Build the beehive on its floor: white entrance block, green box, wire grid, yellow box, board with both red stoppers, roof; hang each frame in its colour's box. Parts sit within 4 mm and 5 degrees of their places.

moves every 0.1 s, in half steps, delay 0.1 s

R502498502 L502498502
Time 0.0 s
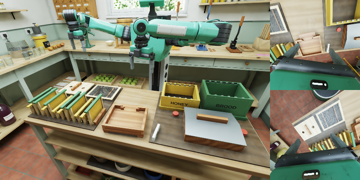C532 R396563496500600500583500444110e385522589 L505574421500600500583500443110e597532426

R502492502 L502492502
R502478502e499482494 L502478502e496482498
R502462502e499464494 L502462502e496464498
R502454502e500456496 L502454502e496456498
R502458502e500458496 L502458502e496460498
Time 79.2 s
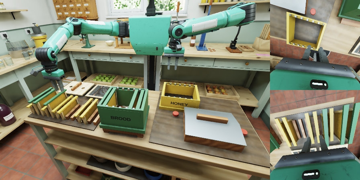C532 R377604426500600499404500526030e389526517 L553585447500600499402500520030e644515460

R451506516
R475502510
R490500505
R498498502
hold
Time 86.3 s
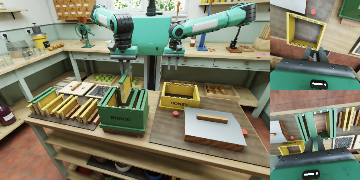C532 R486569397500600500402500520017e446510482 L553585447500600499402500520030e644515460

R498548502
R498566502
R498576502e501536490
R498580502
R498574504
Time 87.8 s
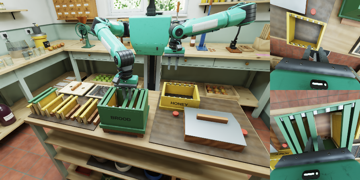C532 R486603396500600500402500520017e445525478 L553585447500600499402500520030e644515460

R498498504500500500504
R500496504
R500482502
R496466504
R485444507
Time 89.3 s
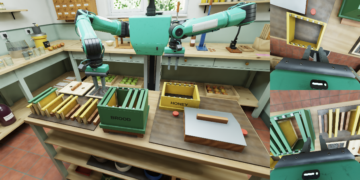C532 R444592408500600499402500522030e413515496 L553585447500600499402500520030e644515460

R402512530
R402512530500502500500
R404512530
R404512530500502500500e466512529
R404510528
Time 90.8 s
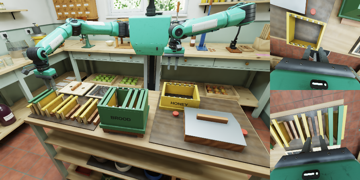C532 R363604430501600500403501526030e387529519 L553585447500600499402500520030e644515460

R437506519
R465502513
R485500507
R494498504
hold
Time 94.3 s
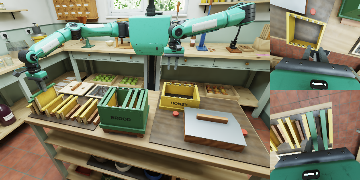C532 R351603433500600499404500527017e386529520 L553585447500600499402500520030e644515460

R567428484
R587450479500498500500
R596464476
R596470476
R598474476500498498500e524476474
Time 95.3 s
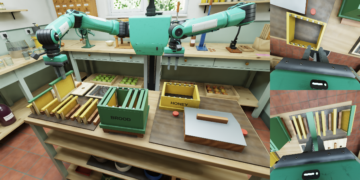C532 R400581420500600499403500525017e396512513 L553585447500600499402500520030e644515460

R598474476500498500500e545480460
R598474476
R596472476500498500500
R596474476
R598474474500498498500
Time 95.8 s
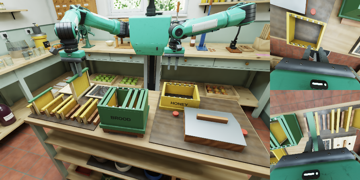C532 R427574412499600499403500523017e408507503 L553585447500600499402500520030e644515460

R596476476
R596480476500498500500
R596484476e569496456
R598492476500498500500e573500458
R598496476
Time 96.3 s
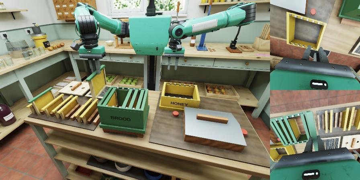C532 R454569405500600500402500521017e425505492 L553585447500600499402500520030e644515460

R596498476
R588496477498498500500
R563498485
R536498493
R516498499
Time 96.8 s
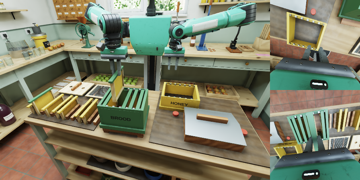C532 R477569398499600499402499520017e440507485 L554585447500600499402500520030e644515460

R504498502
hold
hold
hold
hold
R496498504
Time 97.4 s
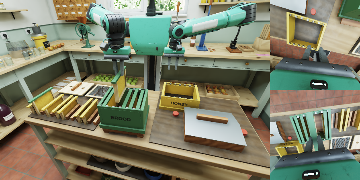C532 R478569398500600499402500520017e441508485 L553585447500600499402500520030e644515460

R494498504
hold
hold
hold
R498510504
R499526506500498500500
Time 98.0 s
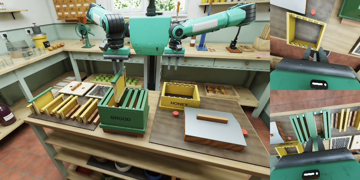C532 R478569398500600499402500520017e440508485 L553585447500600499402500520030e644515460

R498548504
R498564502
R498578504
R498580502
R498576502
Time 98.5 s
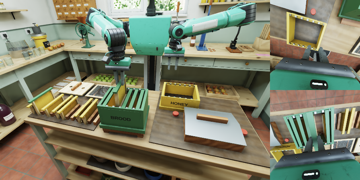C532 R478586398500600499402500519017e439517482 L553585447500600499402500520030e644515460

R500568504e507534489
R498550504
R498530504
R498518504
R498514504
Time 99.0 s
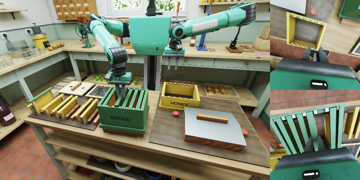C532 R478601398500600499402500519017e439522481 L553585447500600499402500520030e644515460

R498508502
R498502502
hold
hold
hold
R498498504500500500510
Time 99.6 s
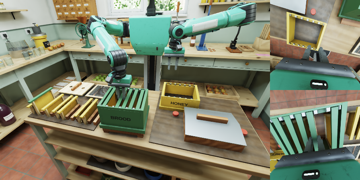C532 R478603398500600499402500519017e439523481 L553585447500600499402500520030e644515460

R498498504500500500504
hold
hold
R500490502
R500476502
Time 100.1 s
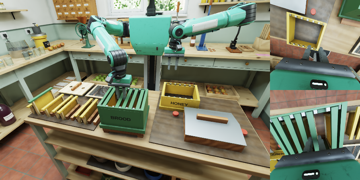C532 R478603398499600500402500519021e439523481 L553585447500600499402500520030e644515460

R492454505
R479434510
R455434516498500500509
R430456524498502500500
R412482527
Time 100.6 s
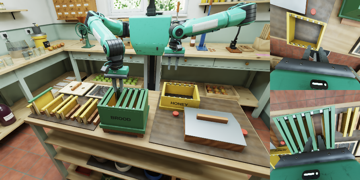C532 R471590400499600498402499519030e431515486 L554585447500600499402500520030e644515460

R402500528
R400508530500502500500
R402510530498502500500e441500537
R402510530498502500500e445502537
R402510530498502500500e449508534
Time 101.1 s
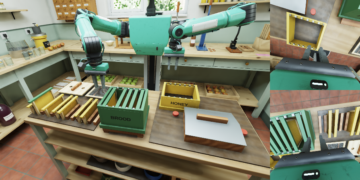C532 R444591407499600497402500521030e413514497 L553585447500600499402500520030e644515460

R402510530
R402510530498502500500
R402510530
R402510530
R402510530498502502500
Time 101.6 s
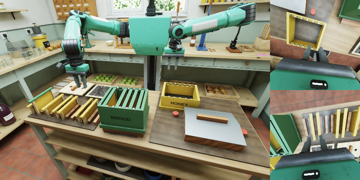C532 R417594415499600496403500522030e399516508 L553585447500600499402500520030e644515460

R402510530
R404510530498502500500e470514531
R404510530e476512526
R404510528e474530524
R402510528498502502500e472540524
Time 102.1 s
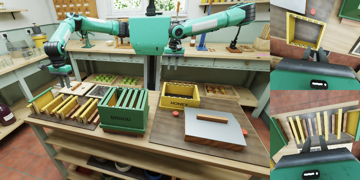C532 R389597423499600494403500524030e389521518 L553585447500600499402500520030e644515460

R402512530
R402510530498502500500
R404508530498502500500
R406508530
R408508528498502502500
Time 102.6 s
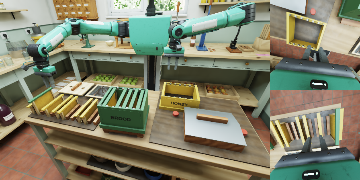C532 R362601431499600493403500525030e384528525 L553585447500600499402500520030e644515460

R408510528
R424508522498502500500
R451504516
R475500510
R492498505
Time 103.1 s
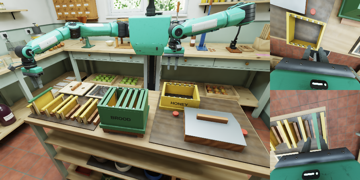C532 R342603436499600492404501527030e383534524 L553585447500600499402500520030e644515460

R500496502
hold
hold
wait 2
R504496502
R506496501
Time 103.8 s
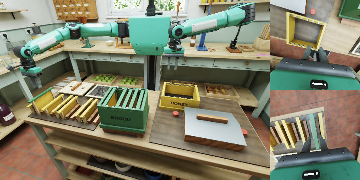C532 R341603436498600492404500527030e383534524 L553585447500600499402500520030e644515460

R506496501
hold
hold
R502508504
R502520504
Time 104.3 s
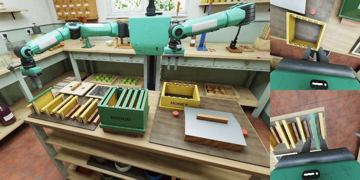C532 R341604436498600492404500527030e383534524 L553585447500600499402500520030e644515460

R502536502
R502546502
R502544504
R502534504
R502524502
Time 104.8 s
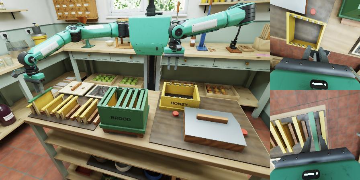C532 R341615436498600492404501527030e384539523 L553585447500600499402500520030e644515460

R502516502
R502508502
hold
hold
R502496502500500502470
hold
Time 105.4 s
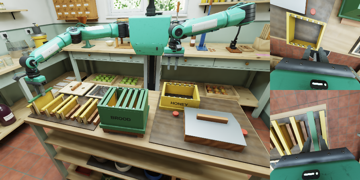C532 R341618436498600492404500527030e384541522 L553585447500600499402500520030e644515460

hold
hold
hold
R504498504
hold
hold
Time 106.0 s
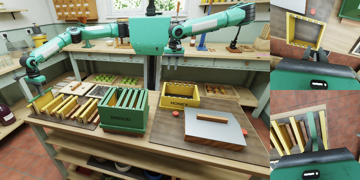C532 R341618436497600492404499527017e384541522 L553585447500600499402500520030e644515460

hold
R502482502
R502462502
R502432502e504464500
R506410503
R520400500
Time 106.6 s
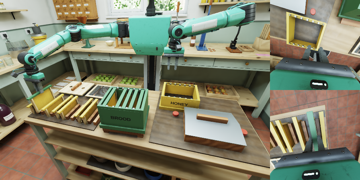C532 R341608436497600492404500527017e383533524 L553585447500600499402500520030e644515460

R540406495
R563426485500498500500
R585448479
R596466476
R600474474500498500500
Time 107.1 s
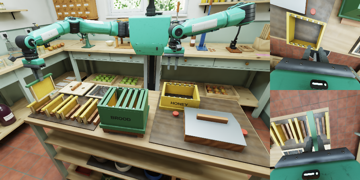C532 R357588432497600492403499526017e384522527 L553585447500600499402500520030e644515460

R602476473
R600476474e522476474
R600476474500498498500e526476470
R600478475
R600478475500498500500
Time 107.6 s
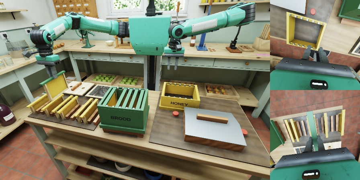C532 R385582424498600492403500524017e388516522 L553585447500600499402500520030e644515460

R600478474500498500500
R600476474
R600476474500498500500
R598476476e544480456
R600476475500498500500e548480456
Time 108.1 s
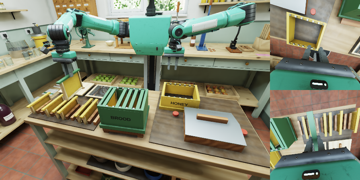C532 R412577416498600492403499523017e398510512 L553585447500600499402500520030e644515460

R600476475e548486456
R598480476500498498500e550490456
R598480474
R600480474498498500500
R600484474
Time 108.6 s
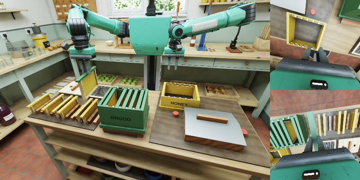C532 R440571409498600492402500521017e412506500 L553585447500600499402500520030e644515460

R598488474
R596492476500498500500
R591494478
R565496484
R537498491
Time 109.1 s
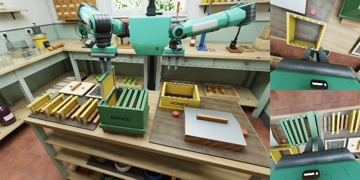C532 R467569401498600492402499520017e428506490 L553585447500600499402500520030e644515460

R516498499
R504498502
hold
hold
hold
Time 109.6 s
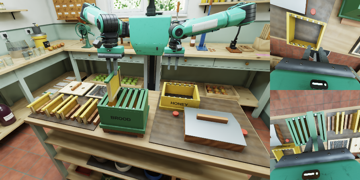C532 R470569400498600492402500520017e430507489 L553585447500600499402500520030e644515460

hold
hold
R494498504
hold
R496498504
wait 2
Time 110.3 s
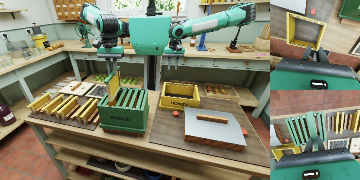C532 R470569400498600492402500520017e430507489 L553585447500600499402500520030e644515460

R498510502
R498526502500498498500
R498548502e501522492
R498566502
R500576502
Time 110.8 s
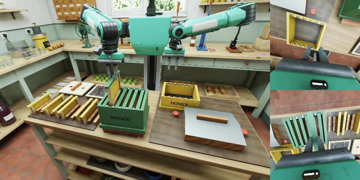C532 R470580400499600492402500519017e429511488 L553585447500600499402500520030e644515460

R500580504
R498574504
R498566502
R498550502
R498532504
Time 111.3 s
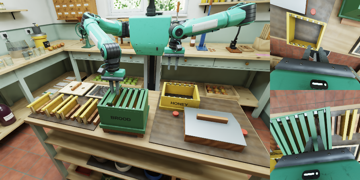C532 R470599400499600492402500519017e428521485 L553585447500600499402500520030e644515460

R500518504
R500512504
R498506502
R498502502
hold
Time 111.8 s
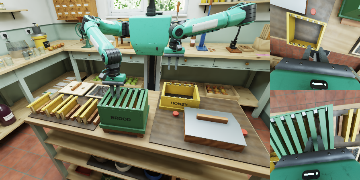C532 R470603400499600492402500519017e428523485 L553585447500600499402500520030e644515460

R500500504
hold
hold
R498498502
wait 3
R498498504500500500510
R498498504500500500504
hold
R500498502
R500494502
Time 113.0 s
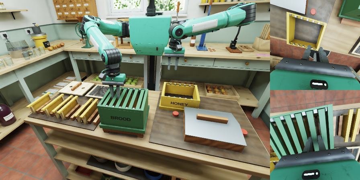C532 R470603400499600492402500519021e429523485 L553585447500600499402500520030e644515460

R500484504
R496468504
R493448507
R481438512502500500500
R460448523504500500500
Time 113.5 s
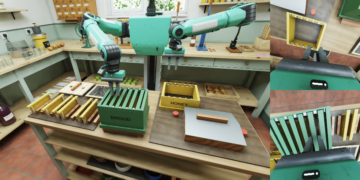C532 R469595401499600492402500519021e427517487 L553585447500600499402500520030e644515460

R440462531506500498500
R429474536508500497500
R437480533508502499500
R458486524506500499500
R477492514504500500500
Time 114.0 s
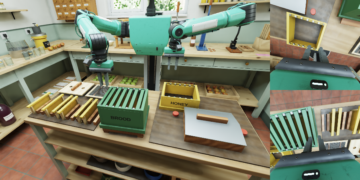C532 R453586408500600498402500520021e416514494 L553585447500600499402500520030e644515460

R491496507
R496498504
hold
hold
hold
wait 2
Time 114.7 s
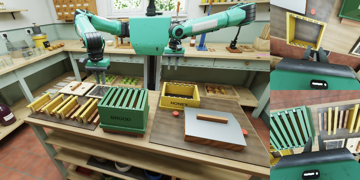C532 R451586409500600499402500520021e415514495 L553585447500600499402500520030e644515460

R500498502
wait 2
R493506515500500500507 L487504507
R484514529 L469512511500502500500
R470526551500502500500 L443524517
R458536572e447500543 L422534523
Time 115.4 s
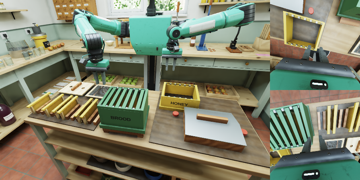C532 R448589415500600499402500520028e409514499 L547588449500600500402500521030e637515456

R453542582500502498500e440500553 L410538526500502500500
R453544584 L408538526
R453546584500502500500 L408540528e394510461
R455544582 L410542528500502502500e395512469
R457542584500502500500 L410542526
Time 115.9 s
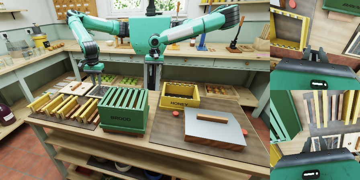C532 R435602437500600499402500522028e393515516 L521600456500600500403500523030e609517444

R457544584502504500500e447534563 L410540526500502500500
R455544584e447548565 L410540526
R453546584500502500500e454540568 L410540526498502502500
R455546584500502500500e456542574 L412540525498502502500
R457542582500502500500e460548576 L412540527500502502500
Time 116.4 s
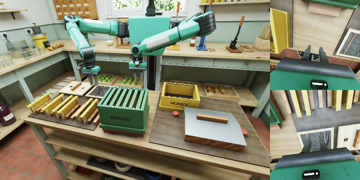C532 R422615460500600499403500524028e378525536 L496611462501600500403501524030e580524441

R457544582 L412542525
R459544580500502500500e471542581 L412540525500502500500
R459542580e477544580 L412540525
R460538576502502500500e482532576 L412540525498502502500
R472528555e490518551 L416538523
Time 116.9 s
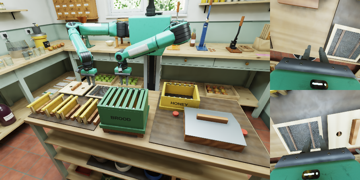C532 R409628482501600499403501526028e371536560 L470623469501600500403501526030e553535446

R487516533500502502500e496510526 L423536520500502502500
R495506516e499504510 L445526515500502502500
R501502506e500502500 L469516509
R502498502e500500498 L486506503
Re500500498 L496500502
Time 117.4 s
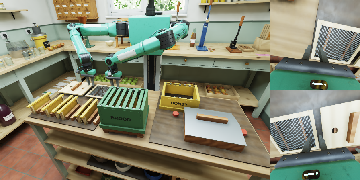C532 R407630487500600499404500527028e370538564 L456630473500600500404500527030e540542452

L500498502
hold
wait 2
L504498500
R504498500 L508498499
hold
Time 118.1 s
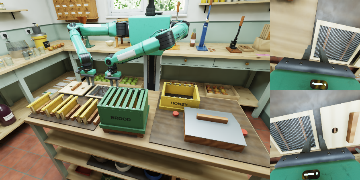C532 R407630487500600499404500527028e370538564 L456630473500600500404500527030e541542452

hold
hold
R502514502 L502514500498500500500
R502530502498500500500 L502530500
R500536500e499520492 L502538500498500500500
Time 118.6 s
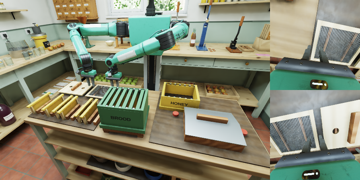C532 R407634486500600499404500527028e370539563 L456634472500600499404500527030e540543452

R500534500e499524492 L502536502
R500530502498500502500e499518492 L502530502
R502522502e501510488 L504522502
R504510502e501504490 L504512502
R502502502e499502494
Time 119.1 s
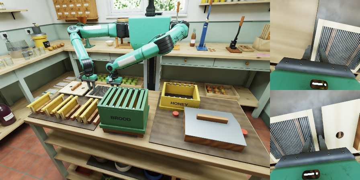C532 R407641486499600498404500527028e370543561 L456641472500600499404500527030e539548453

R502500502e500502496
R502500502500500500472e500502496 L502502502500500500470
Re500502496
hold
hold
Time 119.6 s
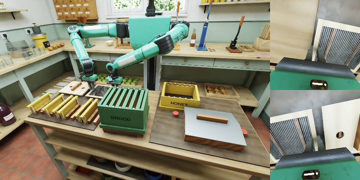C532 R407641486499600498404500527015e370543561 L457641472500600499404500527015e539548453

L502502500
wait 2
R502486502 L502488500
R502468502 L502470500
R502438502 L502442502
R504416502 L504418502
R504406500 L506408499
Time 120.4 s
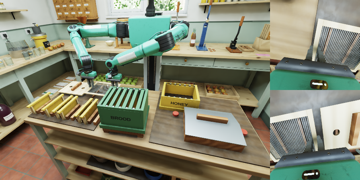C532 R407630486499600498404499527015e370540566 L456630472499600498404500527015e541541452

R506408498 L506408498500500500500
R511412485 L511412487
R518416472e504468476 L520414474
R528426455e506464453 L531426457
R537436443500498500500 L538438447502498500500
